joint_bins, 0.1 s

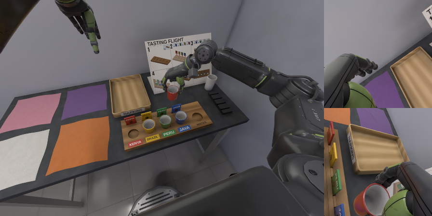R joints 72 57 -65 102 88 -65 -9, 505 -212 152, -1 -1 -100, 64 77 -1, 49, tips 15 14 124, 24 77 125, 7 77 125, -10 43 56, -22 42 50. L joints 103 15 -65 72 62 -99 51, 588 51 372, 0 0 -100, -100 0 0, 96, tips 15 12 123, 21 -106 124, 4 -106 125, -13 -107 122, -28 -104 102. Torso joints 436. Base. Head -18 50. Camera 97 -26 551, 61 -20 -77, -31 -95 0

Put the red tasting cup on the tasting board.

133 126 119 136 123 132 140 89 128 128 128 128 128 128 128 128 128 128 128 128 128 128 128 128 128 128 128 128 128 128 255 128 128 128 128 128 128 128 128 128 128 128 128 128 128 128 129 128 128 128 128 128
